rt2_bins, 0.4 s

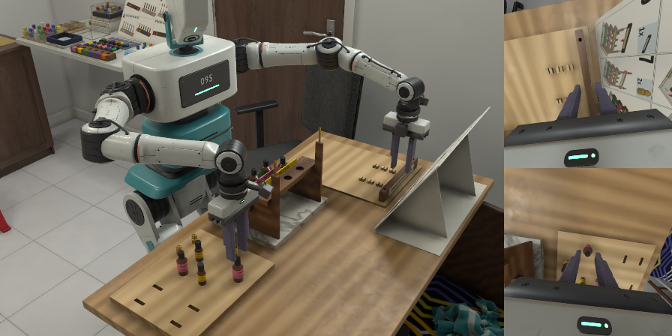R 536 -300 109, 0 0 -100, 8 -100 0, 35. L 619 367 72, 0 0 -100, 100 7 0, 36. Base. Camera 1242 -1005 922, -58 64 -51, 75 66 -3

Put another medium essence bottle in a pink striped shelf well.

0 127 128 115 128 128 128 186 128 128 128 128 128 128 184 128 128 128
